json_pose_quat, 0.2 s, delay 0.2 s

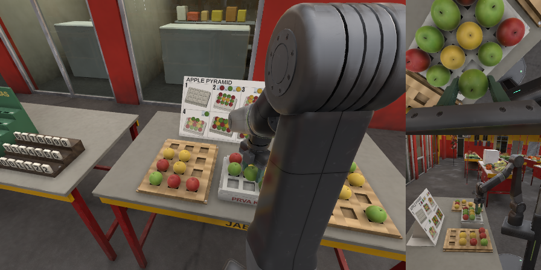R 395 171 111, 0 0 -100, -37 -93 0, 55. Base. Camera -97 50 626, 67 45 -59, 56 -83 0
{"arm": {"position": [0.395, 0.171, 0.111], "rotation": [0.002, 0.982, -0.189, 0.001], "gripper": 0.055}, "base": [0.000, 0.000, 0.000]}

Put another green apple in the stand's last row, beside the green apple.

{"arm": {"position": [0.395, 0.172, 0.085], "rotation": [0.002, 0.981, -0.194, 0.001], "gripper": 0.052}}
